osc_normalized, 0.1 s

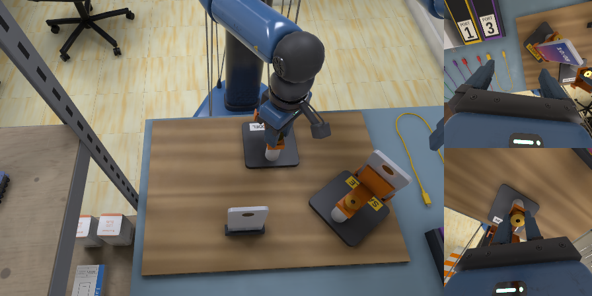R 497 -1 946, 0 0 -100, 66 -75 0, 29. L 622 269 1086, 10 -2 -99, -35 -93 -2, 94. Base. Camera 838 -128 1509, -49 1 -87, 5 100 -1

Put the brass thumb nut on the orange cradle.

[0.000, 0.000, 0.000, 0.000, 0.000, 0.000, 0.17, 0.000, 0.000, 0.000, 0.000, 0.000, 0.000, -1.00, 0.000, 0.000, 0.000]
